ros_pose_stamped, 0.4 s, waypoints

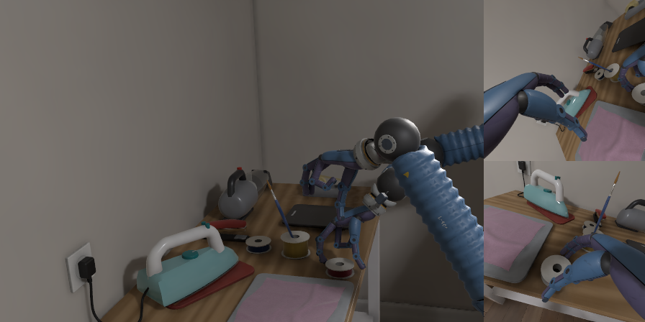R 727 325 31, 8 49 -87, 99 -17 0, 86, tips 15 -9 141, 24 92 142, 6 92 142, -8 32 71. L 739 470 242, 41 -1 -91, -78 51 -36, 86, tips 15 9 141, 24 -92 142, 7 -92 142, -9 -31 70. Camera 507 1638 684, 33 -91 -27, -95 -32 -7
right_pose: {position: {x: 0.7272, y: 0.3250, z: 0.0306}, orientation: {x: -0.739, y: -0.622, z: -0.198, w: 0.167}}
right_gripper: {position: 0.0859}
right_thumb: {thumb_x: 0.0151, thumb_y: -0.0091, thumb_z: 0.1410}
right_index: {index_x: 0.0238, index_y: 0.0919, index_z: 0.1423}
right_middle: {middle_x: 0.0059, middle_y: 0.0918, middle_z: 0.1421}
right_ring: {ring_x: -0.0083, ring_y: 0.0319, ring_z: 0.0705}
left_pose: {position: {x: 0.7387, y: 0.4705, z: 0.2422}, orientation: {x: -0.481, y: 0.852, z: -0.109, w: 0.178}}
left_gripper: {position: 0.0862}
left_thumb: {thumb_x: 0.0149, thumb_y: 0.0093, thumb_z: 0.1415}
left_index: {index_x: 0.0242, index_y: -0.0921, index_z: 0.1422}
left_middle: {middle_x: 0.0068, middle_y: -0.0917, middle_z: 0.1423}
left_ring: {ring_x: -0.0085, ring_y: -0.0314, ring_z: 0.0704}

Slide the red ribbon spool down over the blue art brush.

right_pose: {position: {x: 0.7280, y: 0.3297, z: 0.0225}, orientation: {x: -0.739, y: -0.622, z: -0.198, w: 0.167}}
right_gripper: {position: 0.0860}
right_thumb: {thumb_x: 0.0152, thumb_y: -0.0091, thumb_z: 0.1414}
right_index: {index_x: 0.0238, index_y: 0.0924, index_z: 0.1423}
right_middle: {middle_x: 0.0059, middle_y: 0.0912, middle_z: 0.1421}
right_ring: {ring_x: -0.0083, ring_y: 0.0319, ring_z: 0.0706}
left_pose: {position: {x: 0.7386, y: 0.4704, z: 0.2423}, orientation: {x: -0.481, y: 0.852, z: -0.109, w: 0.178}}
left_gripper: {position: 0.0864}
left_thumb: {thumb_x: 0.0150, thumb_y: 0.0086, thumb_z: 0.1413}
left_index: {index_x: 0.0242, index_y: -0.0915, index_z: 0.1422}
left_middle: {middle_x: 0.0068, middle_y: -0.0913, middle_z: 0.1423}
